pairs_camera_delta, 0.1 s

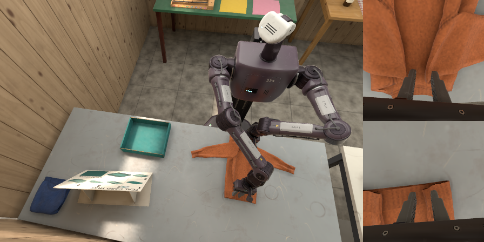R 312 415 1123, -25 66 71, -96 -27 -9, 25. L 389 136 1268, -14 44 89, -97 -22 -5, 26. Base. Camera 1231, -3 -47 -88

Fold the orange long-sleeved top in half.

R: position x=+12 y=-6 z=-15 rotation rx=-1.0 ry=+3.3 rz=-2.3 | L: position x=+11 y=-7 z=-15 rotation rx=-0.4 ry=+1.6 rz=-0.8
